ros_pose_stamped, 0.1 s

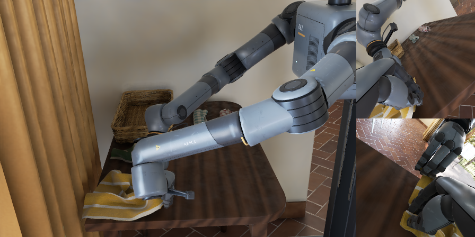R 590 138 18, 1 2 -100, 18 98 2, 5, tips 17 36 124, 24 58 125, 6 58 124, -13 57 121. L 568 251 49, 0 -25 -97, 13 96 -25, 0, tips 15 -42 125, 24 -50 125, 6 -53 126, -13 -48 121. Base. Camera 538 1063 648, -1 -92 -40, -100 3 -4
right_pose: {position: {x: 0.5896, y: 0.1379, z: 0.0180}, orientation: {x: 0.090, y: 0.996, z: 0.009, w: 0.005}}
right_gripper: {position: 0.0055}
right_thumb: {thumb_x: 0.0166, thumb_y: 0.0359, thumb_z: 0.1243}
right_index: {index_x: 0.0245, index_y: 0.0581, index_z: 0.1251}
right_middle: {middle_x: 0.0056, middle_y: 0.0576, middle_z: 0.1245}
right_ring: {ring_x: -0.0135, ring_y: 0.0570, ring_z: 0.1211}
left_pose: {position: {x: 0.5677, y: 0.2514, z: 0.0491}, orientation: {x: 0.067, y: 0.990, z: -0.126, w: 0.009}}
left_gripper: {position: 0.0000}
left_thumb: {thumb_x: 0.0154, thumb_y: -0.0418, thumb_z: 0.1246}
left_index: {index_x: 0.0237, index_y: -0.0498, index_z: 0.1247}
left_middle: {middle_x: 0.0056, middle_y: -0.0526, middle_z: 0.1259}
left_ring: {ring_x: -0.0126, ring_y: -0.0477, ring_z: 0.1210}
base: {forward: 0.0000, left: 0.0000, turn_left: 0.000}

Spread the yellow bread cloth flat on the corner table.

right_pose: {position: {x: 0.5891, y: 0.1344, z: 0.0127}, orientation: {x: 0.091, y: 0.996, z: 0.006, w: 0.002}}
right_gripper: {position: 0.0000}
right_thumb: {thumb_x: 0.0167, thumb_y: 0.0424, thumb_z: 0.1232}
right_index: {index_x: 0.0235, index_y: 0.0516, index_z: 0.1241}
right_middle: {middle_x: 0.0056, middle_y: 0.0525, middle_z: 0.1244}
right_ring: {ring_x: -0.0135, ring_y: 0.0520, ring_z: 0.1211}
left_pose: {position: {x: 0.5685, y: 0.2516, z: 0.0486}, orientation: {x: 0.066, y: 0.990, z: -0.126, w: 0.008}}
left_gripper: {position: 0.0002}
left_thumb: {thumb_x: 0.0197, thumb_y: -0.0662, thumb_z: 0.1151}
left_index: {index_x: 0.0229, index_y: -0.0366, index_z: 0.1193}
left_middle: {middle_x: 0.0056, middle_y: -0.0443, middle_z: 0.1215}
left_ring: {ring_x: -0.0122, ring_y: -0.0476, ring_z: 0.1209}
base: {forward: 0.0002, left: 0.0000, turn_left: 0.000}
